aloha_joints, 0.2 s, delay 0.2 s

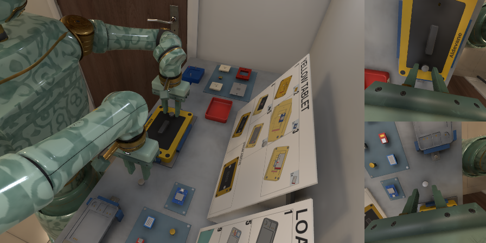R joints 120 22 -106 112 -104 91 -28, 436 -58 67, 0 0 -100, -100 6 0, 34. L joints 78 48 -61 124 135 -138 -152, 428 206 49, -1 -1 -100, -100 8 1, 34. Torso joints 237. Camera 646 -330 565, -23 68 -70, 95 31 -1
[1.364, 0.837, -1.057, 2.158, 2.362, -2.402, -2.647, 0.30, 2.100, 0.392, -1.846, 1.948, -1.823, 1.588, -0.490, 0.31, 0.237]

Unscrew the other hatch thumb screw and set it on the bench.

[1.343, 0.830, -1.054, 2.153, 2.339, -2.398, -2.656, 0.09, 2.099, 0.393, -1.847, 1.947, -1.823, 1.588, -0.492, 0.31, 0.237]
